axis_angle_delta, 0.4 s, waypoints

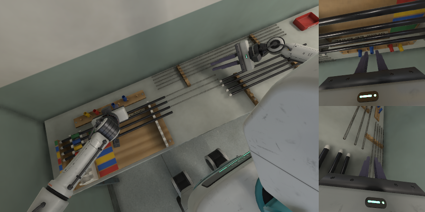R 527 -297 54, 48 66 -58, 81 -9 57, 17. L 582 241 72, 64 -7 -77, 11 99 0, 28. Base. Camera 201 147 775, 37 -13 -92, -50 -86 -8

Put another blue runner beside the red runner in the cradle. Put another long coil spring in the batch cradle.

right position: 0.0 0.2 -0.4; rotation: -0.75 0.19 -0.63 0.2
left position: 0.0 0.0 0.0
